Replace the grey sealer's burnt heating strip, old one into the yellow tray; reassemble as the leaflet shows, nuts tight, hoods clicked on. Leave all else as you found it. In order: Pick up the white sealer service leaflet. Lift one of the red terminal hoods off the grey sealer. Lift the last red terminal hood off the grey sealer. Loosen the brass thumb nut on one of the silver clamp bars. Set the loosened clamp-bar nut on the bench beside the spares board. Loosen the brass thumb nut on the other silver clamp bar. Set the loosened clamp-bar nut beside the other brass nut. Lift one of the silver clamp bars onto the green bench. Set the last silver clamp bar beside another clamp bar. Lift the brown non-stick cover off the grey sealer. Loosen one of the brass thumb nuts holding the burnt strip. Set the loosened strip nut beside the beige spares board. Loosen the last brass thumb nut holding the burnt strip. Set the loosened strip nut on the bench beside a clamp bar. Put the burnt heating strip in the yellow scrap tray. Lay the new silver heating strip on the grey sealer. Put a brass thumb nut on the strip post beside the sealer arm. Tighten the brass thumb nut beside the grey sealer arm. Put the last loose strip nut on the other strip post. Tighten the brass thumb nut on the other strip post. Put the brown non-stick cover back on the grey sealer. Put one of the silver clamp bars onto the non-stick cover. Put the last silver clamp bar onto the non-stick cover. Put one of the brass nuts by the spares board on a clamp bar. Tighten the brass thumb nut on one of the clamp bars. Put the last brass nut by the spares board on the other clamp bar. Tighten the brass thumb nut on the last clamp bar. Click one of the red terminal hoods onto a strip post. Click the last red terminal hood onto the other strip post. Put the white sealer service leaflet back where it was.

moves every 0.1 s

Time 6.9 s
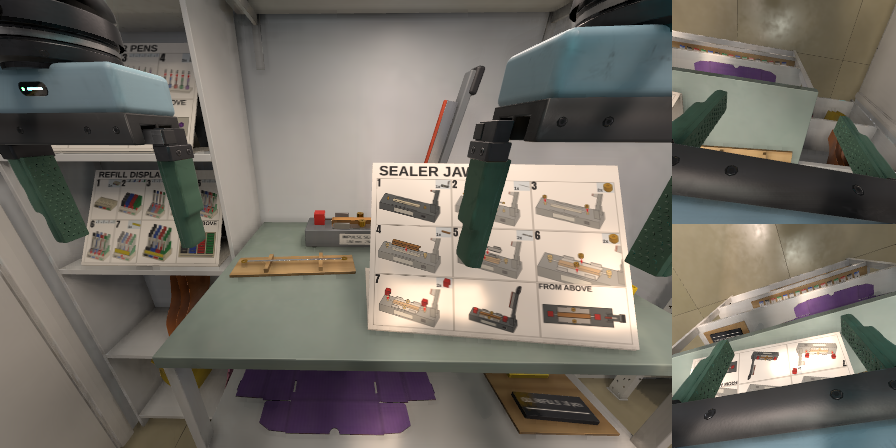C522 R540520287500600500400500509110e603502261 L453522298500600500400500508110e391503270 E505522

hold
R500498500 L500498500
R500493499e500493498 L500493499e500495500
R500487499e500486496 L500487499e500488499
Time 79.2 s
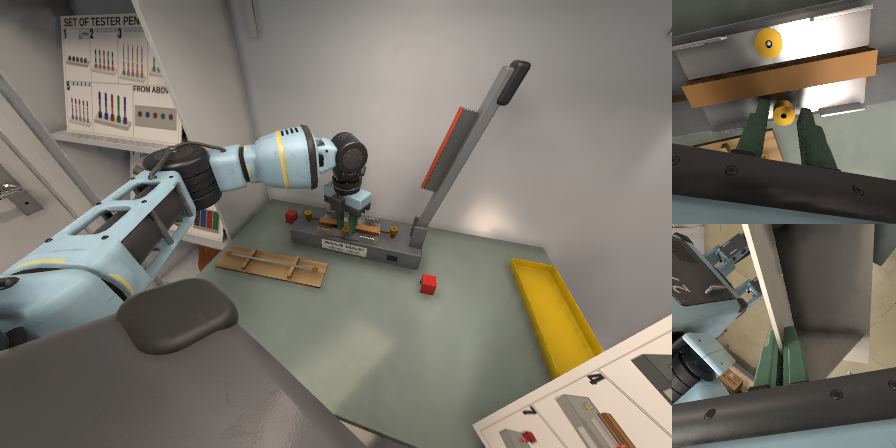C539 R599551233453587484582550528003e623520167 L506601369500600500575500434029e434545341 E537539

L499501500500501500500
L500500500500500500471
L500500500
hold
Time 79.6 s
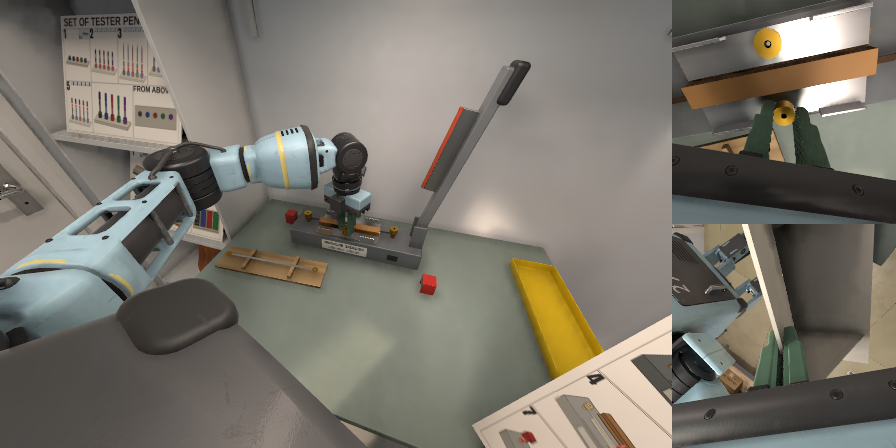C539 R599551233453587484582550528003e623520167 L506601369500600500575500433020e434545341 E537539

hold
L500500500500497500500
L500500500500481500500
L500500500500464500500
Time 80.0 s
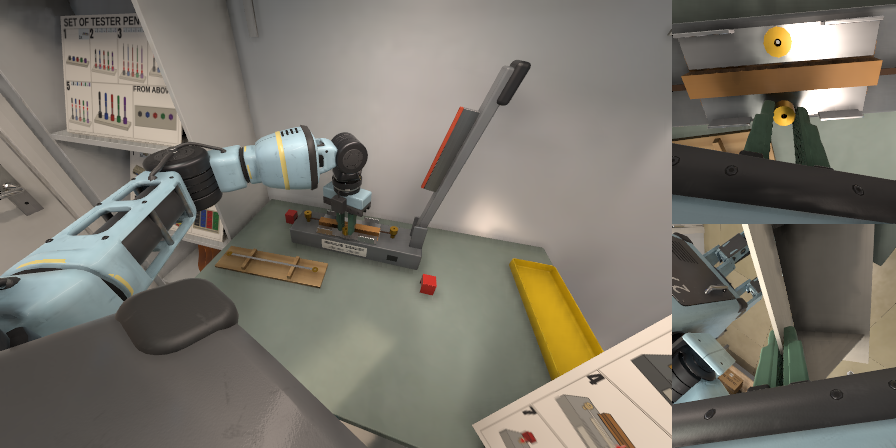C539 R599551233453587484582550528003e623520167 L506601369500600500586500449020e434546341 E537539

L500500500499453500500e500498500
L500500500499447500500
L500499500499445500500
L500499500499445500500
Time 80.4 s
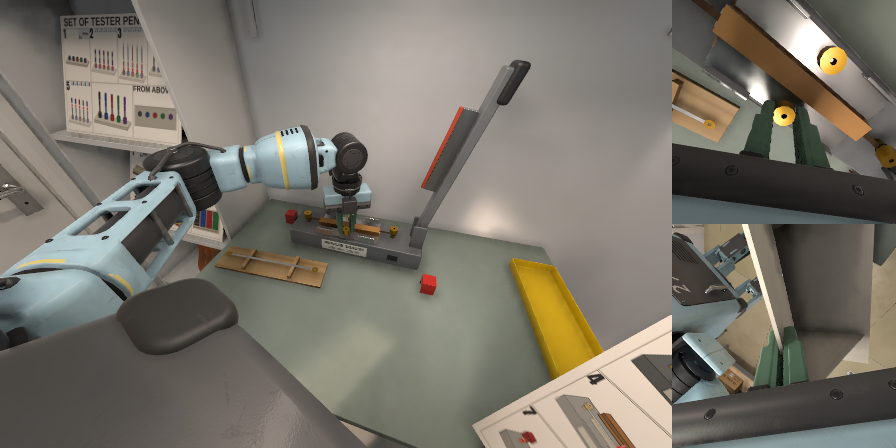C539 R599551233453587484582550528003e622520167 L506601369500600500597500525020e434546341 E537539

L500499500499444500500e500499500
L500499500499444500500
L500499500499445500500
L500499500499445500500e500498500
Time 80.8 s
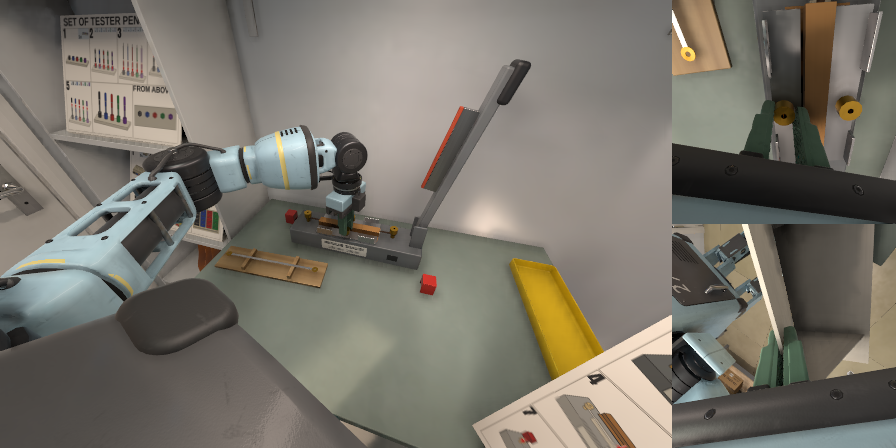C539 R599551233453587484582550528003e622520167 L506601369500600500547500588020e434546341 E537539

L500499500499445500500
L500499500499445500500
L500499500499445500500
L500499500499445499500e500498500
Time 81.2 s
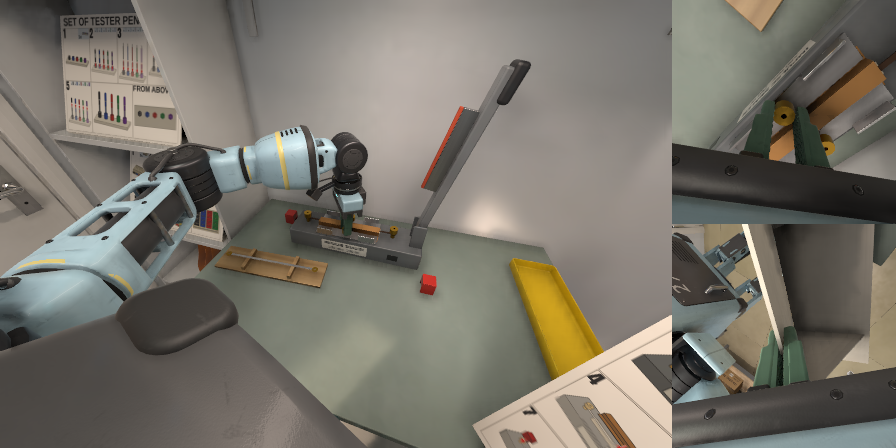C539 R599551233453587484582550528003e622520167 L506601369500600500467499594020e434546341 E537539

L500499500499444499500
L500499500499444499500
L500499500498445500500
L500498500498445499500e499498500
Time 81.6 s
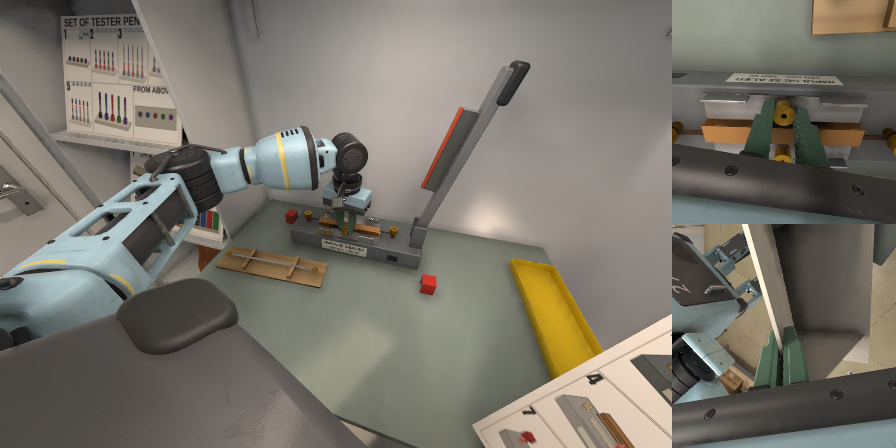C539 R599551233453587484582550528003e623520167 L506601369499600500408500539020e434547341 E537539

L500498500499445499500
L500498500500445499500
L500498500499445500500e500499500
L500498500499444500500
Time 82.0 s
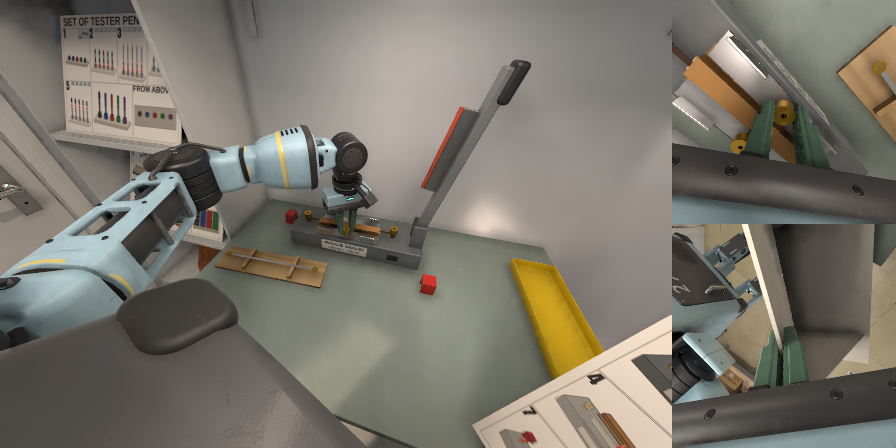C539 R599551233453587484582550528003e622520167 L506600369500600500409500459020e434546341 E537539

L500498500500444500500
L499500500499445500500e499500500
L499501500499450500500
L500500500500456500500
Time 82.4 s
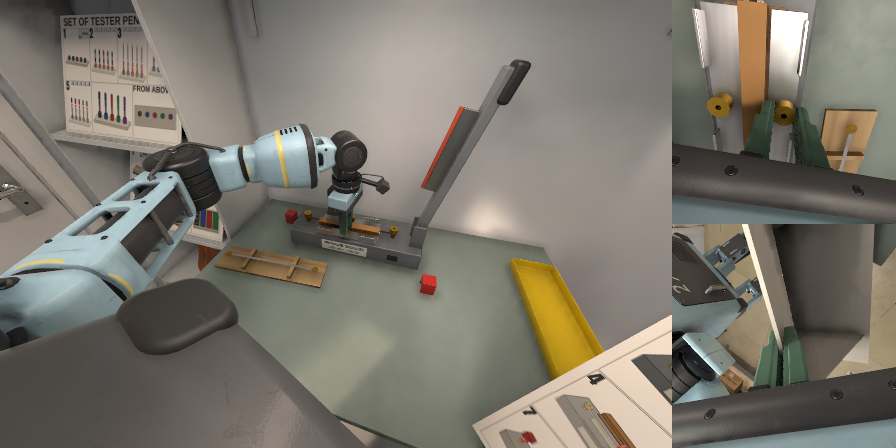C539 R599551233453587484582550528003e622520167 L506600369500600500464500407020e434546341 E537539

L500500499500474500500
hold
L500500500500499500500
hold
L500499500
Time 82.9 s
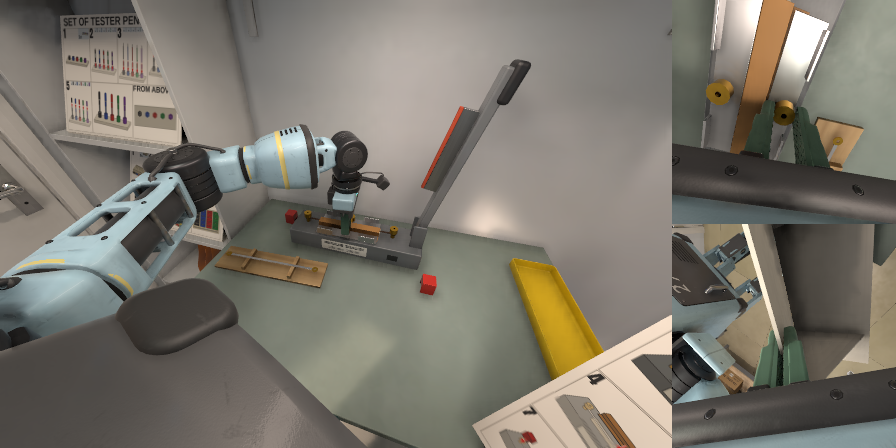C539 R599551233453587484582550528003e622520167 L506600368500600500479500402020e434546341 E537539

L499494499500501500500
L497489496500505500500
L493491489500517500500e491494499
L490496482500530500500e485496498
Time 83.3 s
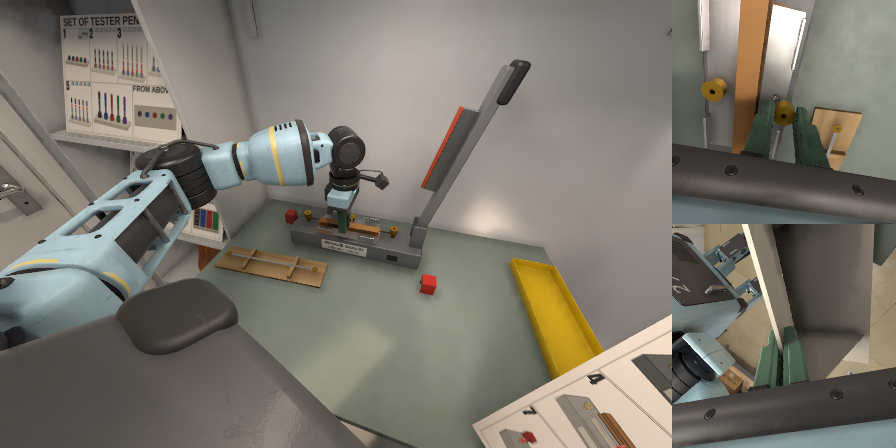C539 R599551233453587484582550528003e622520167 L504597365500600500462500408020e432545341 E537539

L488500479500540500500e482499497
L488502479500545500500e483501497
L488504479500547500500e485501497
L488506478500548500500e483502496
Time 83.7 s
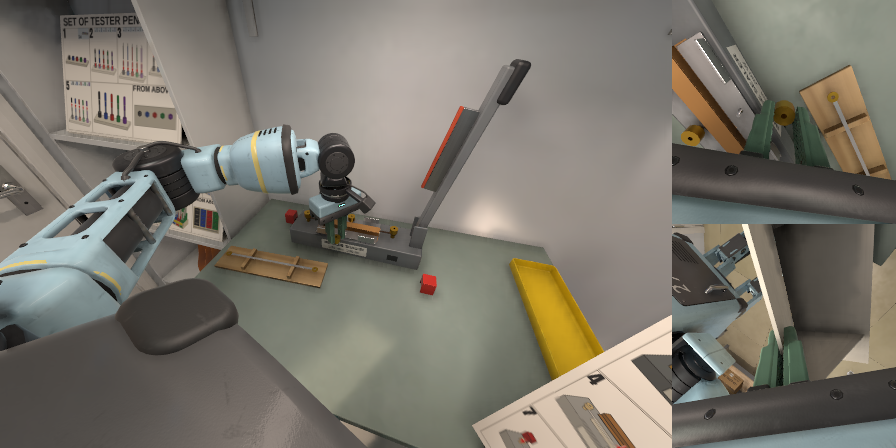C539 R599551233453587484582550528003e622520167 L499598356500600500412500452020e424545340 E537539

L488506479501548500500
L488507479501548500500
L488508479500548501500
L489508480500548500500
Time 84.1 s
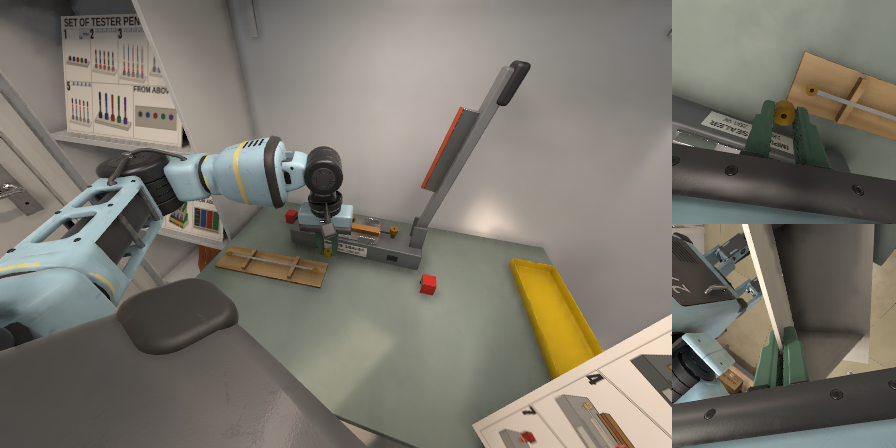C539 R599551233453587484582550528003e623520167 L494601347500600500403500523020e418547338 E537539

L488509480500548500500e488500496
L488509480501548500500e489499496
L489509480501548500500e487502495
L489510481500547500500e488504495
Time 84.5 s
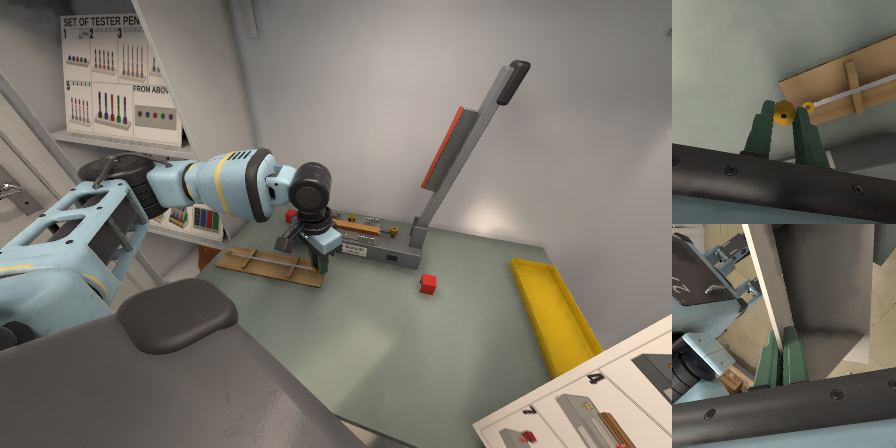C539 R599551233453587484582550528003e623521167 L489605338501600500442500581020e412548336 E537539

L489512481500547500500e491501496
L488514480500548501500
L490512482501546500500
L490514483501542500500
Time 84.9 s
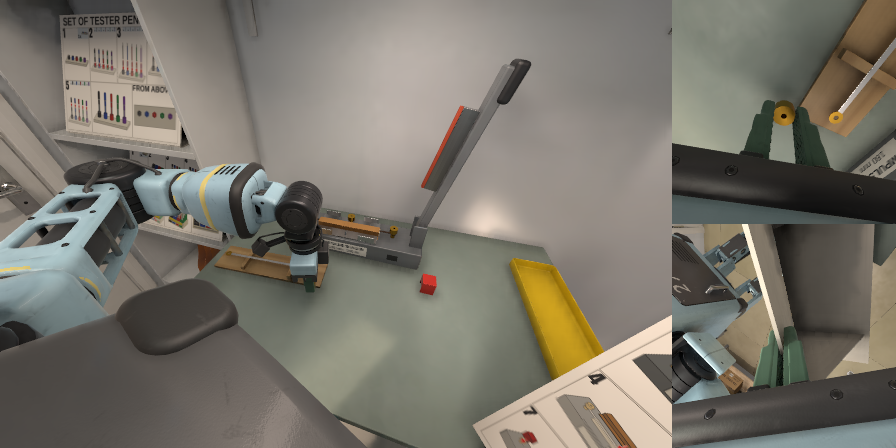C539 R599551233453587484582550528003e622520167 L484610330500600500508500600020e408548334 E537539

L492517487500529500500
L495517492500516500500
L498515496500507500500
L499511499
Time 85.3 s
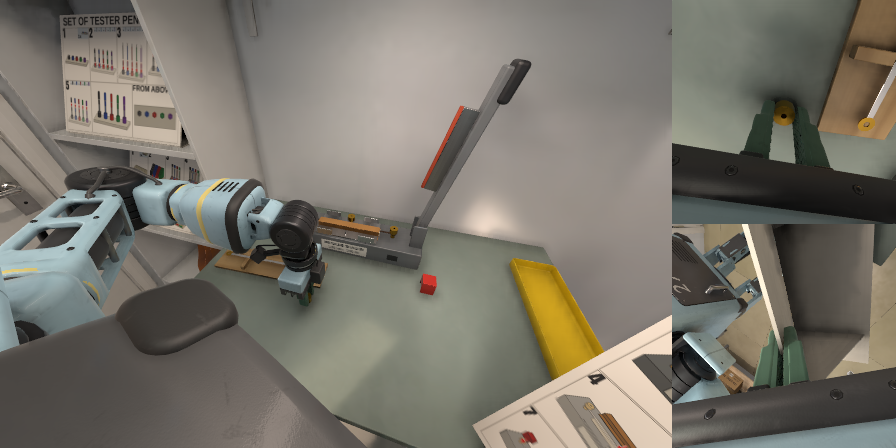C539 R599551233453587484582550528003e622520167 L482617326500600500530500595020e406551333 E537539

L500506500
hold
hold
L500503500
L500501500500500500513
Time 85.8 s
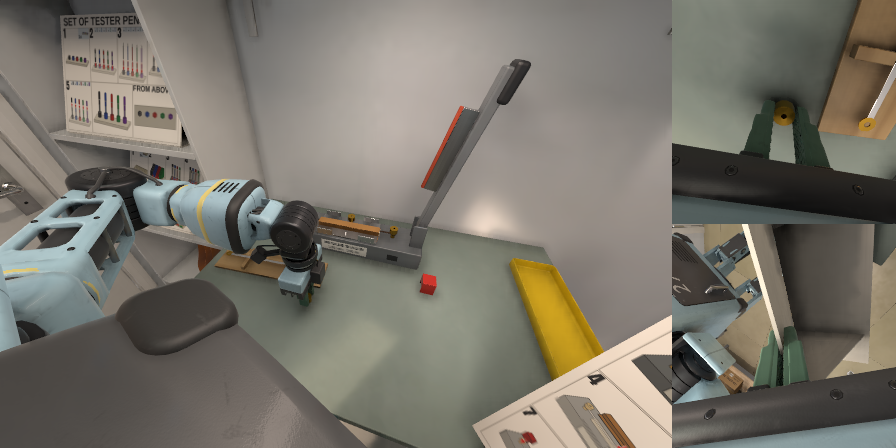C539 R599551233453587484582550528003e622520167 L482617327500600500530500595021e406551333 E537539

L500500500
hold
hold
L500498500
L500492501500501500500
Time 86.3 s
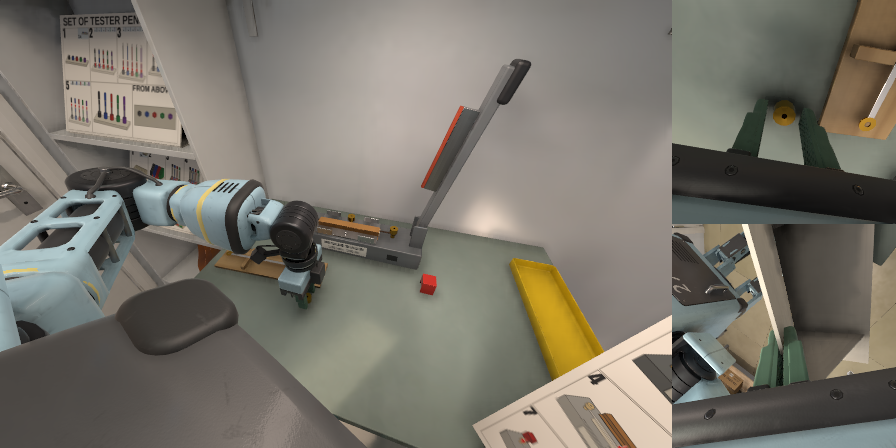C539 R599551233453587484582550528003e622520167 L482617326500600500530500595033e406551333 E537539

L502484505500504500500
L507480515500514500500
L513479525500524500500e513489506
L518479535500532500500
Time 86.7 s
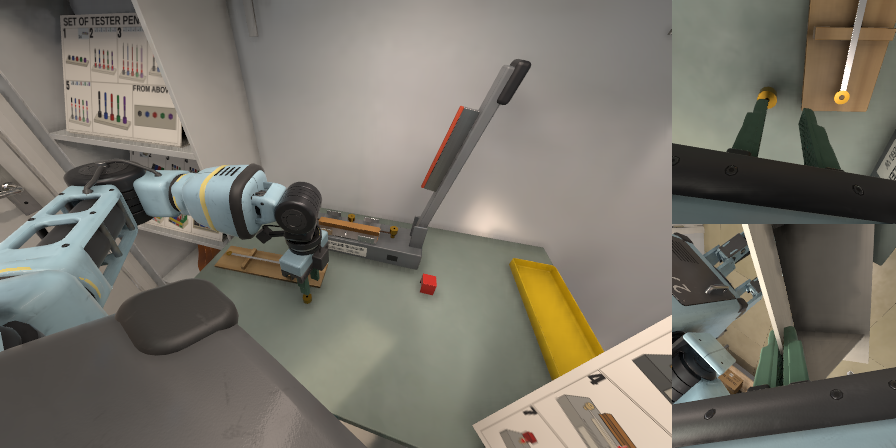C539 R599551233453587484582550528003e623520167 L485609333500600499548500588033e408548334 E537539

L520480541501538500500
L521482542501540500500
L522482542501540500500
L522484543501540500500
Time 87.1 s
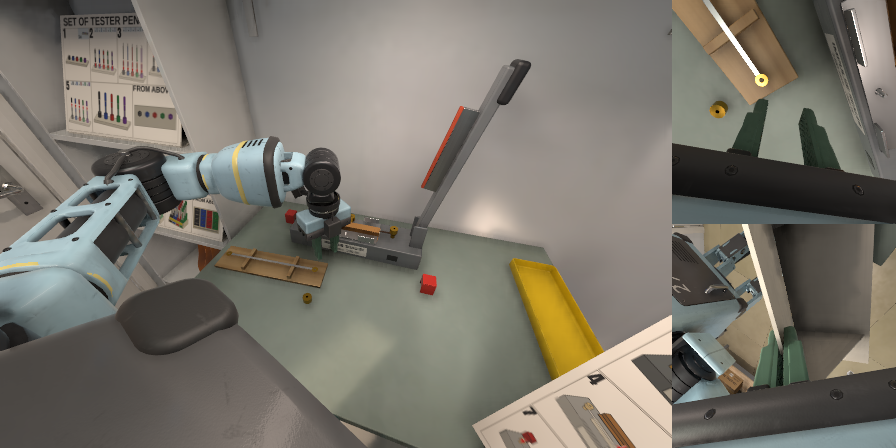C539 R599551233453587484582550528003e623520167 L494601351500600499588501547033e419545338 E537539

L522485544501540500500e529492507
L522486544502540499500e533491507
L521487543502540499500e532493505
L520490541502540500500e535496504
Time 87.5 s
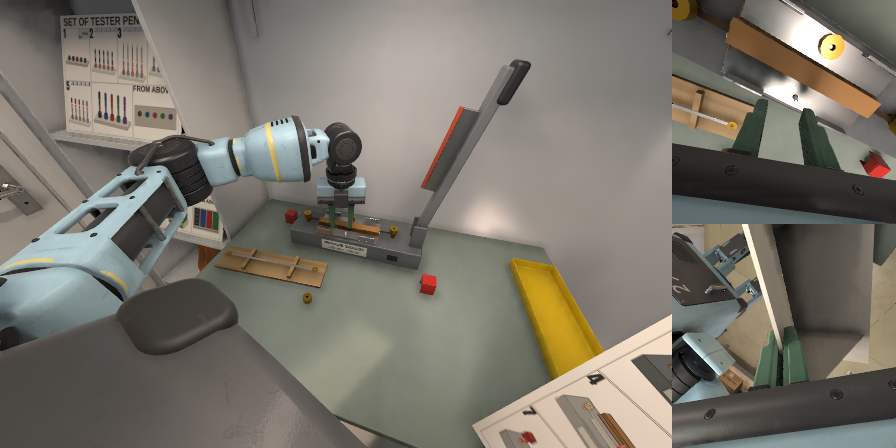C539 R599551233453587484582550528003e622520167 L504595370500600499599500489033e432542341 E537539

L519491538502537500500e535496502
L515494530501528500500e529497500
L509497520501518500500
L504499511501510500500
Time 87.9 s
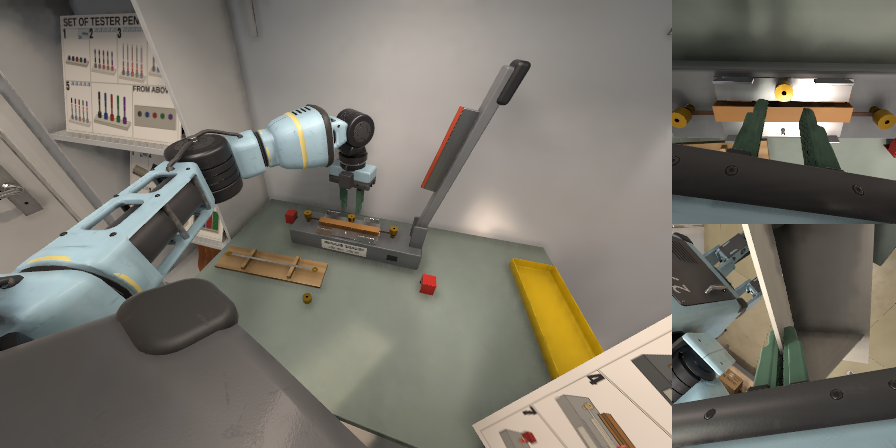C539 R599551233453587484582550528003e622520167 L510592383500600499586500449033e445541342 E537539

hold
hold
L500501500
hold
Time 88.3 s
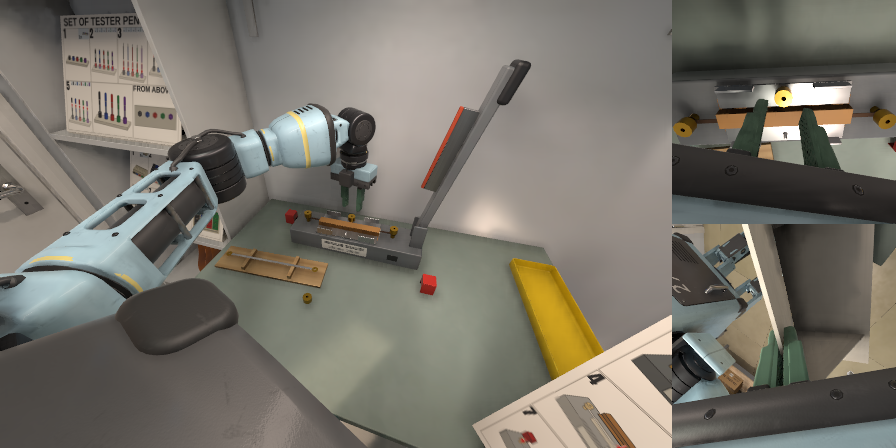C539 R599551233453587484582550528003e622520167 L510592384500600500584500446033e446541342 E537539

hold
L499511501
L498520501500499500500
L498522501
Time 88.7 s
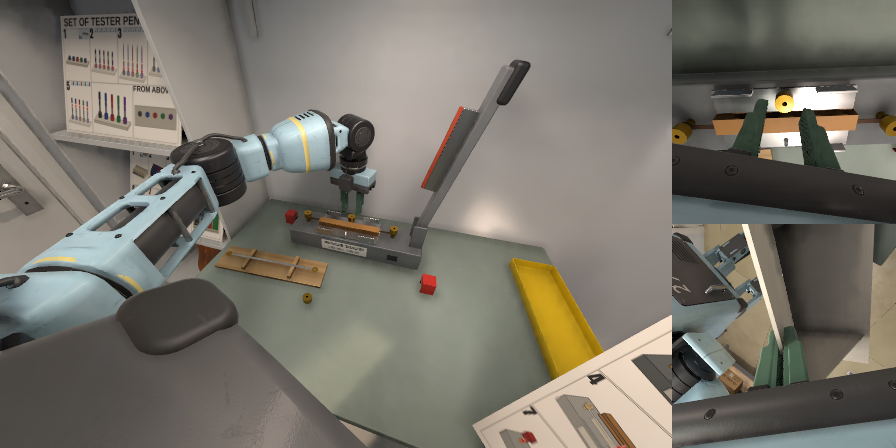C539 R599551233453587484582550528003e622520167 L510596384500600500584500446033e446543342 E537539

L500517501
L500509500
hold
L500500500
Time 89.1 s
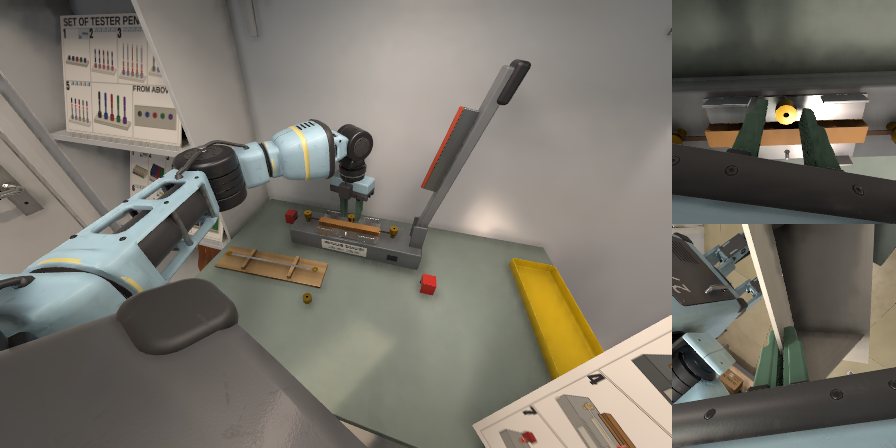C539 R599551233453587484582550528003e622520167 L510601384500600500585500447033e446545342 E537539

L500500500500500500467
hold
hold
hold
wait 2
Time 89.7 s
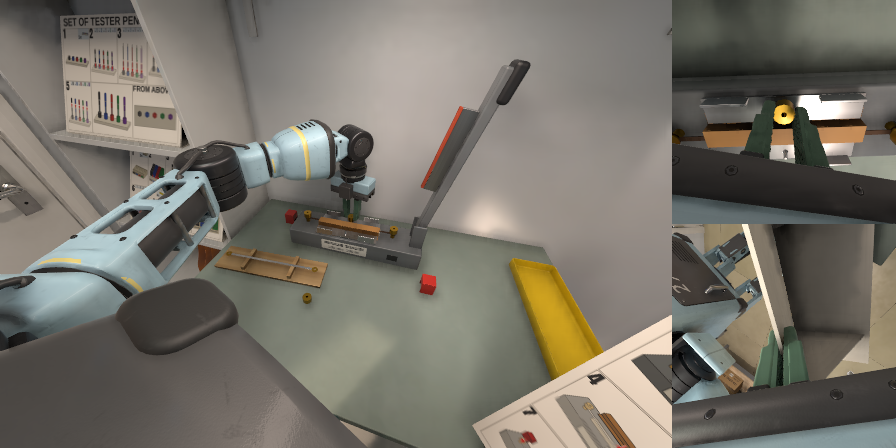C539 R599551233453587484582550528003e622520167 L510601384500600500584500446020e446545342 E537539

L499500501500481500500
L499500501500461500500e499498500
L498500501499450500500
L498500501499446500500
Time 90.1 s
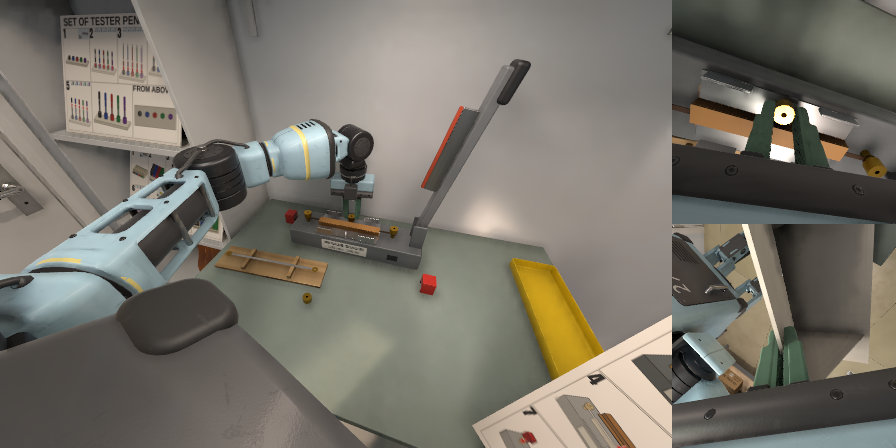C539 R599551233453587484582550528003e622520167 L510601384500600500600500491019e446545342 E537539

L498500501499445500500e499499500
L498500501499444500500
L499500501499445500500
L499500501499445501500
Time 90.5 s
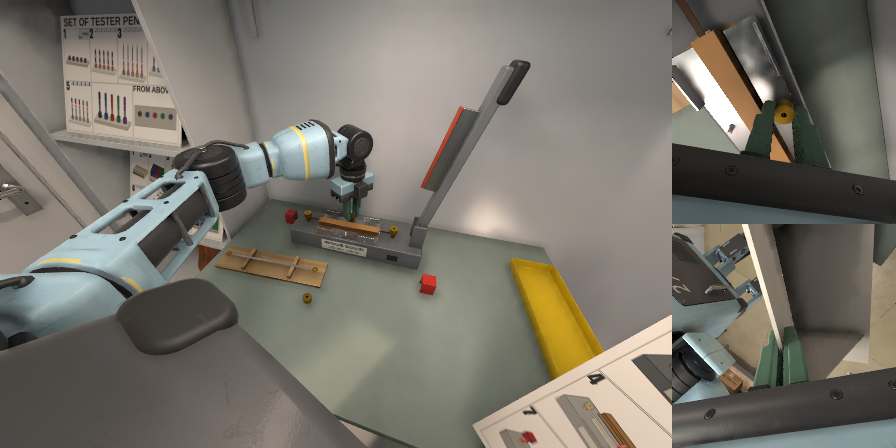C539 R599551233453587484582550528003e622520167 L510601384501600500574500567019e446546342 E537539

L499500501499445501500e500498499
L499500501499444500500
L499500501499444500500
L499500501499444500500e500499500
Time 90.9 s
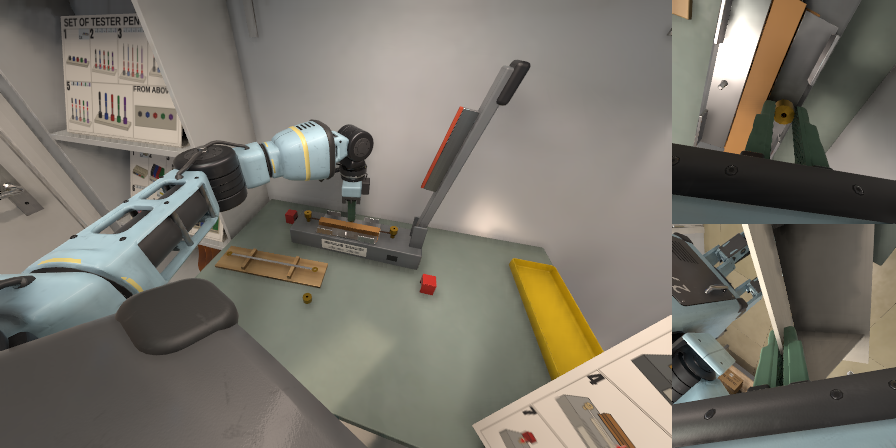C539 R599551233453587484582550528003e622520167 L510601384500600500502500600019e446546342 E537539

L499500501499444500500
L499500501499444500500
L499500501499444500500e500499500
L499500501499444499500
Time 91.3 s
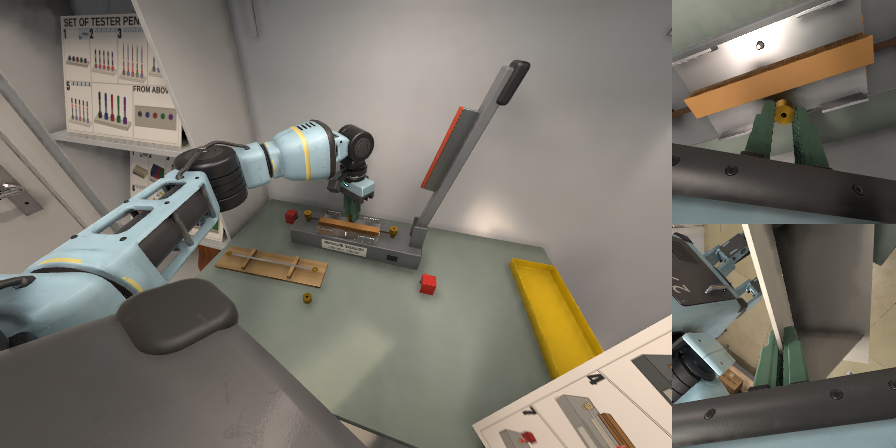C539 R599551233453587484582550528003e622520167 L510601384499600500427499569019e446545342 E537539

L499500501499444499500
L499500501499444499500
L499500501499444499500e499498500
L499500502499444500500
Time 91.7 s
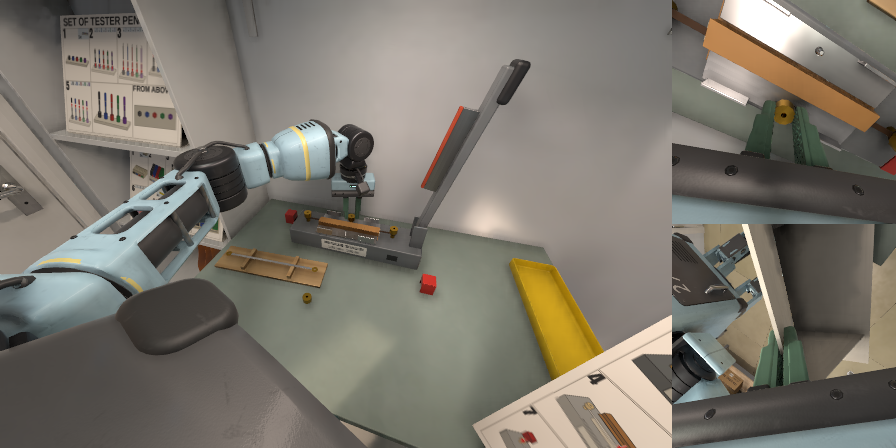C539 R599551233453587484582550528003e622520167 L510601384500600500400500492019e446545342 E537539

L498500502499445500500
L498500501499444500500
L498500501499444500500e498499500
L498500501499445500500
